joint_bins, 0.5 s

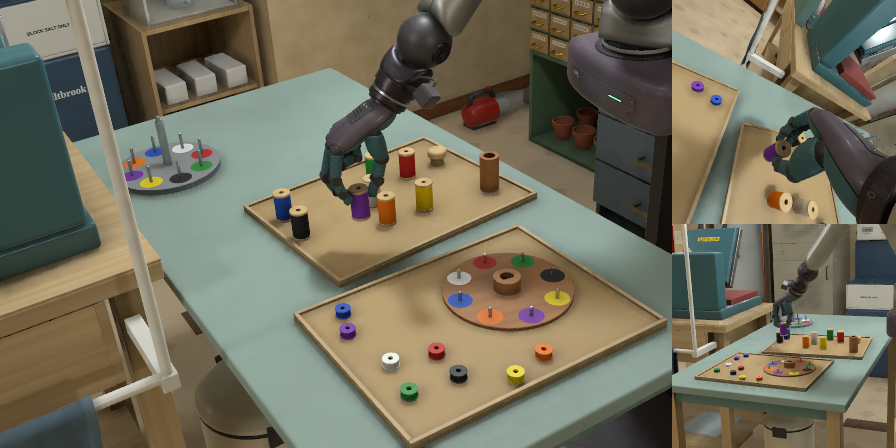R joints -30 37 -21 107 -7 3 29, 582 98 892, 0 0 -100, 100 -9 0, 21, tips 15 28 124, 24 65 125, 6 64 125, -10 41 57, -22 41 53. Torso joints 676. Base. Camera 877 1183 1501, -20 -84 -51, -95 28 -10

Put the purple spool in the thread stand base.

128 119 128 127 127 137 126 18 128 128 128 128 128 128 128 128 128 127 129 127 128 129 127 128 128 128 128
